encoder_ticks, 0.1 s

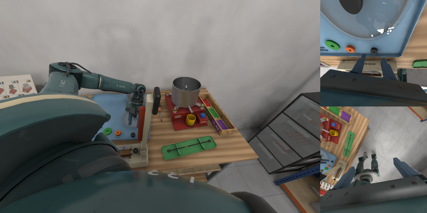R joints 157 35 -121 89 -39 105 -134, 369 -193 1387, 0 0 -100, 0 -100 0, 110. L joints 83 74 -114 91 -74 86 33, 299 421 914, -50 -18 -85, 34 -94 -1, 44. Torso joints 488. Base. Head 39 43. Camera 93 53 1421, 57 47 -68, 63 -77 0
3835,2441,671,3064,1609,3241,526,110,2991,2890,757,3088,1206,3026,2424,44,488,0,0,2048,2496,2535

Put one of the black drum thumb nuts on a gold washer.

3835,2441,671,3064,1609,3241,526,110,2978,2890,753,3096,1202,3007,2429,44,488,0,0,2048,2497,2535
